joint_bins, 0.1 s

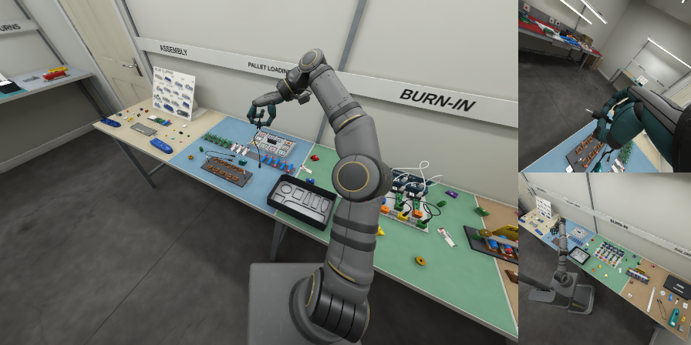R joints 23 40 56 46 15 92 -56, 495 161 389, -17 22 -96, 13 97 20, 1, tips 14 29 90, 17 48 91, 6 37 53. Torso joints 548. Base. Head 0 48. Camera 19 159 698, 67 0 -74, 0 -100 0

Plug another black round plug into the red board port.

140 119 131 135 130 134 119 0 128 130 127 129 127 128 128 128 128 128 128 128 128 128 128
